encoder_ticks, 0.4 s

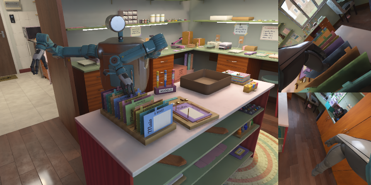R joints -42 83 84 114 87 -84 16, 432 -477 1048, 0 0 -100, 100 0 0, 96, tips 15 -12 123, 21 106 124, 4 106 125. L joints 125 17 -117 103 74 -95 131, 553 145 935, 8 9 -99, -65 -75 -12, 13, tips 15 -33 124, 21 -60 125, 4 -61 125. Torso joints 215. Base. Camera 1562 395 1385, -91 -17 -38, -17 99 -3
1574,2992,3004,3340,3042,1096,2236,96,15,-12,123,21,106,124,4,106,125,3475,2242,715,3220,2894,963,3543,13,15,-33,124,21,-60,125,4,-61,125,215,0,0,2048

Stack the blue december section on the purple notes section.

1574,2992,3004,3340,3042,1095,2236,96,15,-12,123,21,106,124,4,106,125,3476,2242,716,3221,2895,963,3543,4,15,-37,124,21,-56,125,4,-54,125,215,0,0,2048
